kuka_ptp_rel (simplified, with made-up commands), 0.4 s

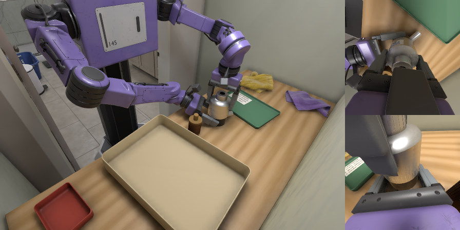R joints 74 7 65 94 -28 70 88, 516 145 21, 81 47 -36, 50 -87 0, 77. L joints 68 37 113 96 -63 -125 -157, 519 146 96, -1 -1 -100, 97 26 -1, 79. Torso joints 661. Camera 798 -373 511, -54 52 -66, 68 73 2

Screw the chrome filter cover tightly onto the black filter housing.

R: GRIP(67.7)
L: PTP_REL {A1 0.49, A2 0.10, A3 -0.56, A4 -0.11, A5 0.01, A6 0.63, A7 1.94}
L: GRIP(69.0)
